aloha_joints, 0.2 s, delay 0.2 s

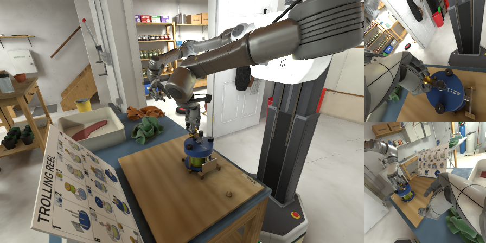R joints 33 77 -43 99 142 -51 -12, 536 -300 213, -41 71 -57, 87 50 0, 21, tips 14 25 134, 17 77 135, 7 47 80, -11 44 71. L joints 84 39 -88 96 126 -58 -73, 542 13 168, 0 1 -100, 66 75 1, 20, tips 16 -32 134, 25 -69 135, 7 -69 136, -10 -44 71. Torso joints 806. Base. Camera 852 559 498, -39 -82 -43, -89 44 -4
[1.463, 0.676, -1.544, 1.678, 2.193, -1.011, -1.279, 0.19, 0.016, -0.032, 0.134, 0.025, -0.069, 0.135, 0.007, -0.069, 0.136, -0.010, -0.044, 0.071, 0.581, 1.343, -0.749, 1.722, 2.483, -0.890, -0.218, 0.20, 0.014, 0.025, 0.134, 0.017, 0.077, 0.135, 0.007, 0.047, 0.080, -0.011, 0.044, 0.071, 0.806, 0.000, 0.000, 0.000]

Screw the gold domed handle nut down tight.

[1.462, 0.686, -1.546, 1.687, 2.198, -0.994, -1.272, 0.05, 0.015, -0.037, 0.133, 0.026, -0.068, 0.134, 0.006, -0.065, 0.135, -0.010, -0.044, 0.071, 0.583, 1.345, -0.749, 1.724, 2.483, -0.890, -0.216, 0.20, 0.014, 0.024, 0.134, 0.016, 0.077, 0.135, 0.007, 0.047, 0.080, -0.011, 0.044, 0.071, 0.805, 0.000, 0.000, 0.000]
